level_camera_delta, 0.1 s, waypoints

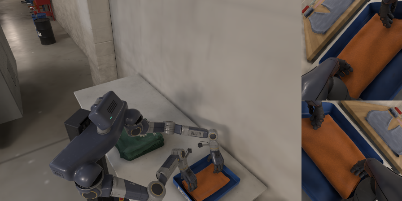R 230 1190 747, -11 99 10, 74 14 -66, 71, tips 15 4 125, 21 90 125, 4 90 125, -12 91 122, -27 91 109. L 414 1192 867, -5 99 14, -31 -15 94, 71, tips 15 -4 124, 21 -90 125, 4 -90 125, -12 -91 122, -27 -91 108. Base. Camera 1231, 0 59 81, 100 1 0

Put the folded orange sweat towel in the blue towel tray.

R498498502503500504509t500495500i500505500m500505500r500504500l500505498 L498498502504500502509t500505500i500495500m500495500r500496500l500496499 B500500500
